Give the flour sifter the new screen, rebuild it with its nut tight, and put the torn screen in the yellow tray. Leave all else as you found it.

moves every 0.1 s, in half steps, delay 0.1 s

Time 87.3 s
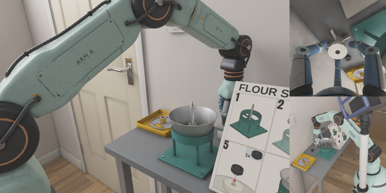C520 R568594426500600500402500521065t500460647i535520647m465520647e501496383

hold
hold
Rt500505500i495497500m504498500
hold
Rt500505500m504498500
Rt500506500i495497500m504498500
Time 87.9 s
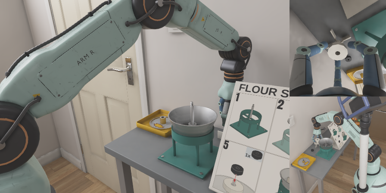C520 R568595426500600500402500521057t500464647i531518647m468519647e501496383

Rt500506500i495497500m504498500
Rt500506500i495497500m504498500
Rt500501500i499500500m501499500
Rt500506498i492495497m508495498
Rt500513495i484491493m516491494
Rt500518493i478487490m521488491
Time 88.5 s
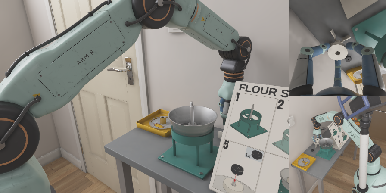C520 R568594426500600500402500521047t500470647i527516647m471517647e501496383

R500496500m521488491
R500482500t500516494i480489491
R500464500
R500442500
R500422500
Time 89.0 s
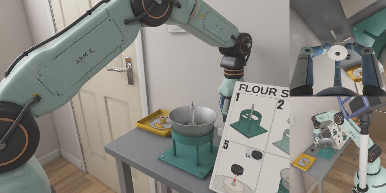C520 R568589426500600500402500521045t500471646i526515646m472516646e499492382

R500408500
R496402499
R489404494
R480404491
R465412485
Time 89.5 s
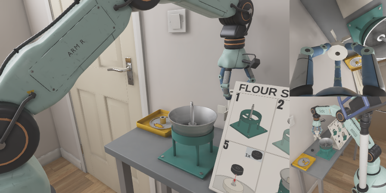C520 R566563425501600501402500521045t500471646i526515646m472516646e493482378

R450422478
R436432471
R427446468
R419460465
R415472464
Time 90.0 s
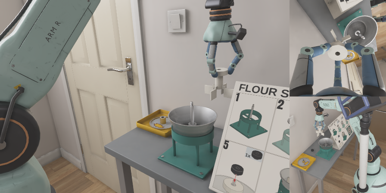C520 R550545418501600501402501521045t500471646i526515646m472516646e476464368

R419486465
R428496470
R448506479
R469512487
R486510493
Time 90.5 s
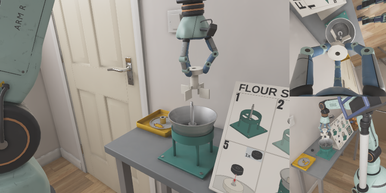C520 R531543411501600501402501521045t500471646i526515646m472516646e463456360

hold
hold
hold
hold
R501514498
R501530498
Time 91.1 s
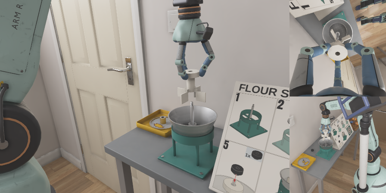C520 R530545410500600500402500521045t500471646i526515646m472516646e463456360

R501538498
R503538499
R502536501
R500532500
R500526500
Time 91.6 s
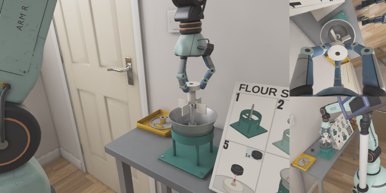C520 R531555410500600500402500521045t500471646i526515646m472516646e466457362

R498518499
R498510499
hold
hold
hold
R500516500
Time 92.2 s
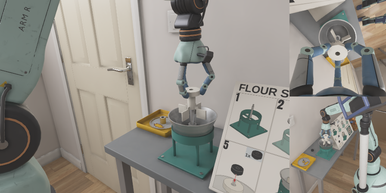C520 R530557410500600500402500521045t500471646i526515646m472516646e466458363

R502532501
R502542501
R500542500
R498534499
R500526500i481490492m522488490
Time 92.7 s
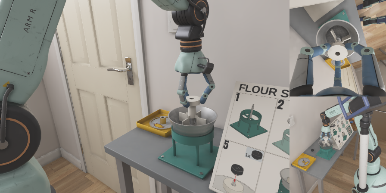C520 R531567410500600500402500521045t500471646i526515646m472516646e470460365

R500522500
R500518500
R500510500
hold
hold
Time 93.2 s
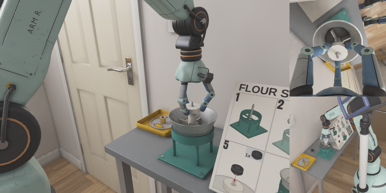C520 R530571410500600500402500521045t500471646i526515646m472516646e471461366

R500500500t500508497i490495496m511494496
Rt500501500i499500500m501500500
R500498500t500498500i502501500m498501500
Rt500496500i503502500m497502500
Rt500491500i507504500m493504500
R500494500t500491500i507504500
R500476500t500494500i505503500m497501500
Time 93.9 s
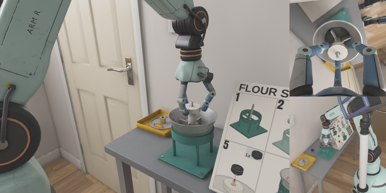C520 R530570409500600500402500521061t500462647i533519646m466520646e471461366

R501456503t500498500i502501500
R507446515500492500500
R514448533499482502500
R528470559499472502500
R540498580500468500500
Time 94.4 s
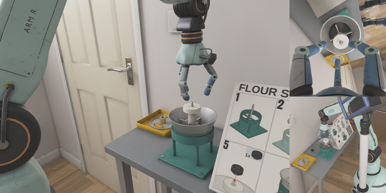C520 R534559417500600500400500509064t500460646i534520646m465520646e471461367

R543524589500468500500
R540542584500470500500
R537560575501472498500
R531574564501476498500
R524586551503480499500
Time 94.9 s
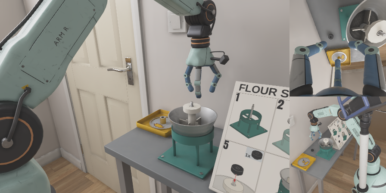C520 R544571438499600499402499481064t500460646i535520646m465520646e484478384

R518592538503484499500
R512592526501486498500
R507586515501490498500
R504566508503494499500
R501542503
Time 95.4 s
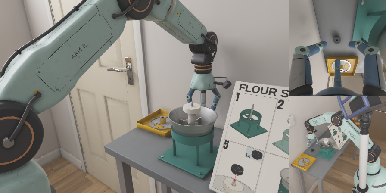C520 R547594445500600500405500470064t500460646i535520646m465520646e491492391

R501522498
hold
R500500500
hold
hold
R502522501t500511500i491495500m510495500
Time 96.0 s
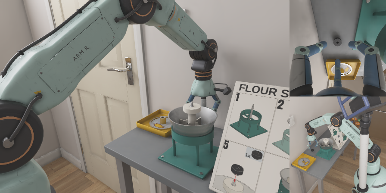C520 R547596445500600500405500470064t500460646i535520646m465520646e491493392

R502546501t500504499i495497499m505497499
R502558501t500503500i497498500m503499500
R502554501t500504500i496498500m504498500
R502542501t500504501i497498501m503498501
R500530500t500504500i497498500m504498500
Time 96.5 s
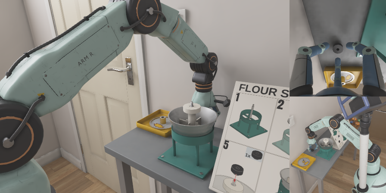C520 R548609445500600500405500470047t500469647i527516646m472516646e494500394

R500516500t500506498i493496498m507496498
Rt500501500i499500500m501499500
hold
Ri502501501
Rt500504500i497498500m503498500
Rt500505500m504498500
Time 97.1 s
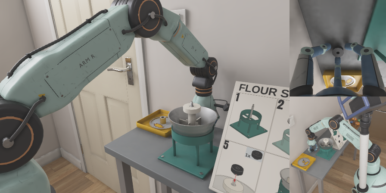C520 R548612445500600500405500470041t500472647i525514646m475514646e495501395

Rt500505500i496498500m504498500
Rt500505500i496498500m504498500
Rt500505500i496498500m504498500
Rt500505500i496498500m504498500
Rt500500499i496497500m500499500
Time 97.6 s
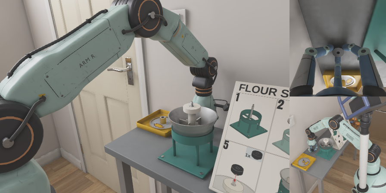C520 R548611445500600500405500470028t500479647i519512647m480512647e495501395

Rt500503498i496497498m505497498
Rt500508496i491494495m510494495
hold
R500498500i492496496
R500482500
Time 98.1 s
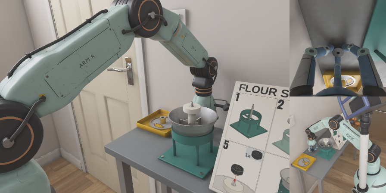C520 R548611445500600500405500470026t500480646i518510646m481510646e495501395

R500464500i491495496
R499440497
R498422495500498500500
R496410492t500508497m510495495
R494404487497498501500i490494495
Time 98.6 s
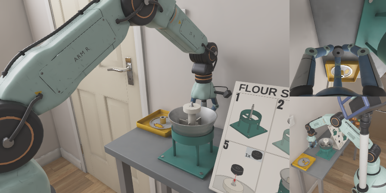C520 R548594444501600501405501469026t500480646i518511646m482511646e491491391

R490402481497498501500i489494495m511494495
R487402476500498500500t500509496i488493494m512493494
R482408466500496500500t500510496i487493494m513493494
R479412459499496502500
R477420452499496502500
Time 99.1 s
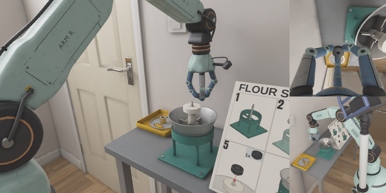C520 R543568436501600501406501466025t500480646i518511646m482511646e482475381

R472426441499494502500
R466438433497494501500
R463450425497494501500
R463470425500494500500
R465486430500494500500
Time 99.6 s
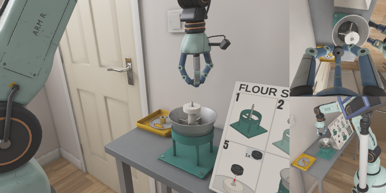C520 R534553418501600501408501461025t500480646i518511646m482511646e469460366

R476500449497494501500
R485508469
R494508487499498502500
hold
hold
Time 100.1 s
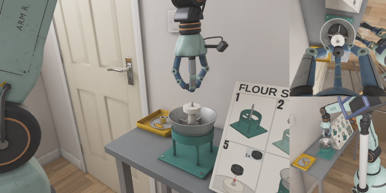C520 R530553410500600501409500458025t500480646i518511646m482511646e465457362

R500500500498500499500
hold
hold
R502520501
R502538501
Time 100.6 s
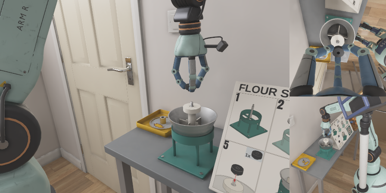C520 R530555410500600500409500458025t500480646i518511646m482511646e466458363

R502540501
R502534501
R502526501
R500518500
R500510500
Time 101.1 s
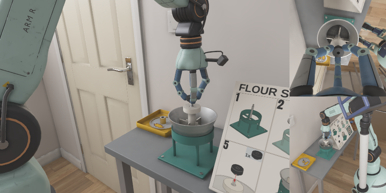C520 R531564410500600500409500458025t500480646i518511646m482511646e469459365

hold
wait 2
R500506500
R500512500
hold
R498504499500502500500
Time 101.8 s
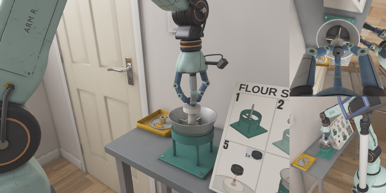C520 R531565410500600500409500458025t500480646i518511646m482511646e469460365

R498504499500514500500
R498504499500534500500
R498504499502566501500
R498504499502594501500
R498504499499608502500
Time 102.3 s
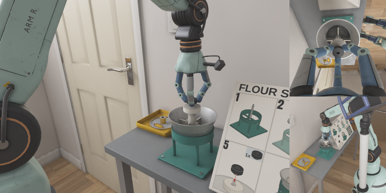C520 R531565410500600501400500494025t500480646i518510646m482511646e469460365

R498504499499608502500
R498504499500608500500
R497504501500610500500
R497504501502610501500
R499504502502610501500i486495493m511492494
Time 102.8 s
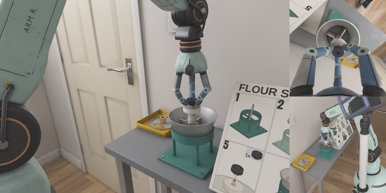C520 R530565410500600500443500582025t500480646i518510646m482511646e469460365

R499504502501608503500
R499504502499608502500
R499504502500610500500
R499504502502610501500
R501504503502608501500
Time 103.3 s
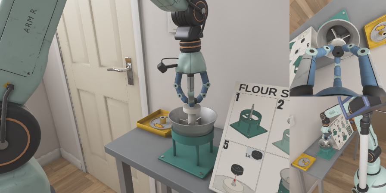C520 R530565410500600500540500592025t500480646i517510645m481510646e469460365

R502504501500610500500
R502502501500608500500
R502502501502610501500
R502504501502608501500i487493494m512494495
R502502501500610500500
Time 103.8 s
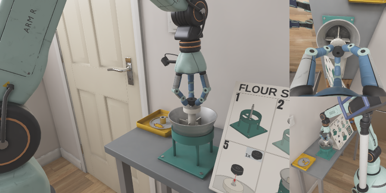C520 R530565410500600500599500514025t500480646i518511645m482510646e469460365

R502502501500610500500
R503504499500608500500
R503502499500608500500
R503502499500608500500
R501502498501610498500
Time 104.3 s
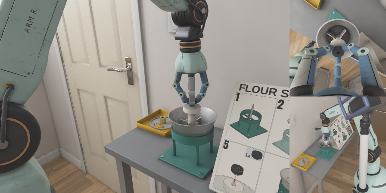C520 R530565410500600500563500422025t500480646i518510646m482510646e469460365

R501502498501608498500
R501502498500610500500
R501502498500610500500
R501502498500608500500
R501502498502602501500
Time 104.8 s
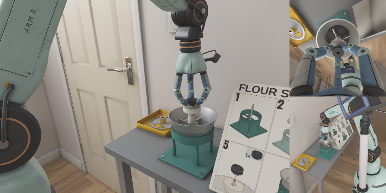C520 R530565410500600500467500406025t500480646i518510646m482510646e469460365

R499496497500564500500
R499492497
R498492499500504500500
hold
Ri486495494m511493495
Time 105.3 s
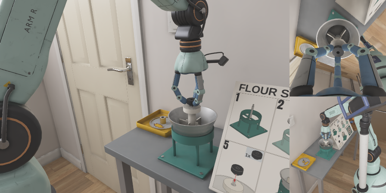C520 R530565410500600500434500425025t500479646i518510646m482510646e469460365

hold
Rt500508497i489496495m508495496
R499498497500498500500t500503499i496499499m503498499
R499502497500496500500t500499500i501500500m499501500
R500502500500494500500t500497500i503502500m498502500
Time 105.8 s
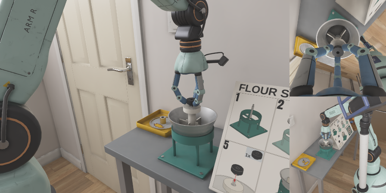C520 R530565410500600500435500424027t500478647i519510646m481510646e469460365

R500500500500484500500t500497500i504502500m497503500
R500500500500448500500m498502500
R500500500500412500500t500498500i501501500
R500500500500394500500m499501500
R500500500498390499500i500501500
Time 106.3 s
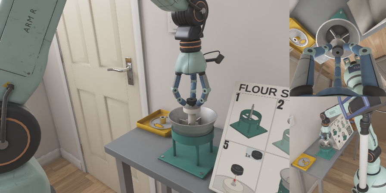C520 R530565410500600500487500401035t500474647i522512646m478513646e469460365

R500500500498392499500t500499500
R500500500500392500500i501501500m499500500
R500500500500392500500
R500500500500392500500
R500500500500390500500
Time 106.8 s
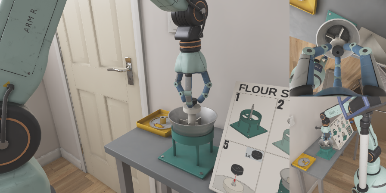C520 R530565410500600500579500439037t500473647i523513646m477513646e469460365

R500500500500390500500
R500500500500390500500
R500500500500392500500
R500500500500390500500
R500500500500392500500
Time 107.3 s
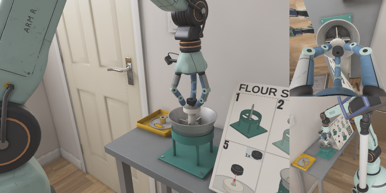C520 R530565410500600500593500537037t500473647i523513646m477513646e469460365

R502500501498390499500
R502500501498390499500
R500500500500390500500
R500500500500392500500
R500500500500392500500
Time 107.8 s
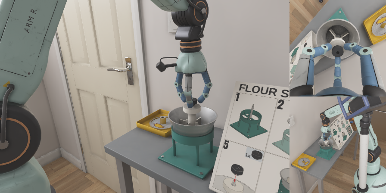C520 R530565410500600500515500599037t500473647i523513646m477513646e469460365

R500500500500392500500
R500500500500392500500
R500500500501392498500
R500500500501392498500
R500500500498392499500
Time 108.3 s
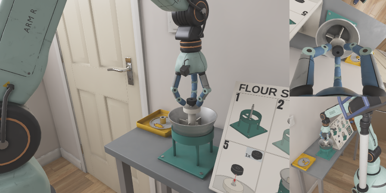C520 R530565410500600501422500563037t500473647i523513646m477513646e469460365

R500500500498392499500
R500500500500392500500
R498500499500392500500
R500500500501400498500
R500500500501438498500
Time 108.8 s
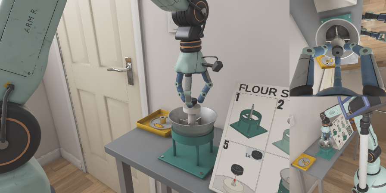C520 R530565410500600500405500468037t500473647i523513646m477513646e469460365

R500500500500478500500
hold
hold
R500500500500502500500t500506500i496498500m504498500
R500500500500504500500
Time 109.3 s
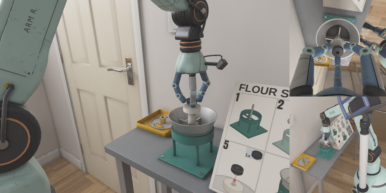C520 R530565410500600500409500460035t500475647i522513646m478513646e469460365

R500500500500504500500t500506500i496498500m504498500
R500500500500504500500i496498500m504498500
R500500500500506500500t500500499i499499500m501500500
R500500500500512500500t500505498i495497498m505497498
R500500500500548500500t500510496i490495495m510494495
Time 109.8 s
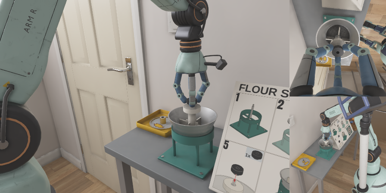C520 R530565410500600500406500466028t500479647i519511647m481512647e469460365

R500500500500588500500t500513495i486493493m514491493
R500500500500606500500m513491493
R500500500500608500500t500511495
R498500499500610500500
R498500499502608501500
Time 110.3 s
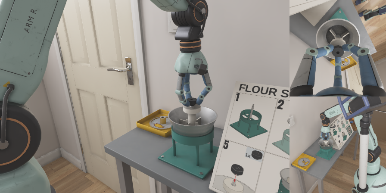C520 R530565410500600500417500556025t500480646i518510646m482511646e469460365

R500500500502608501500
R500498500499610502500
R500498500499612502500m512490493
R500500500502610501500
R500498500502608501500
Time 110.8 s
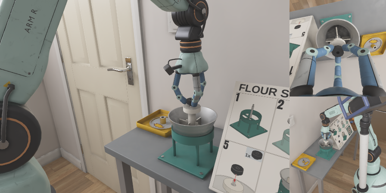C520 R530565410500600500506500600025t500480646i518510646m482511646e469460365

R500498500500610500500
R500500500500608500500
R500498500502610501500
R500498500502610501500
R500498500500610500500
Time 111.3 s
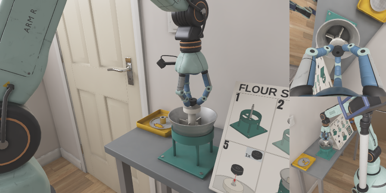C520 R530565410500600500589500546025t500480646i518510646m482511646e469460365

R500498500500610500500
R500498500500610500500
R500498500500610500500
R500498500502608501500
R500498500502608501500m511490493
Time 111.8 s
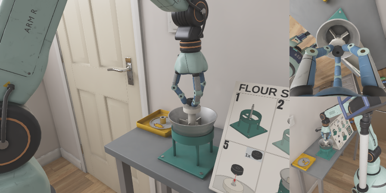C520 R530565410500600500584500447025t500480646i518511646m482511646e469460365

R500498500500610500500
R500498500500608500500
R500498500500608500500
R500498500500608500500
R500498500500608500500
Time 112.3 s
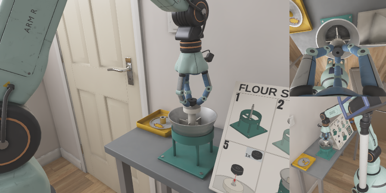C520 R530565410500600500497500400025t500480646i518511646m482511646e469460365

R500498500500610500500
R500498500500602500500
R500498500500564500500
R500498500500524500500
hold
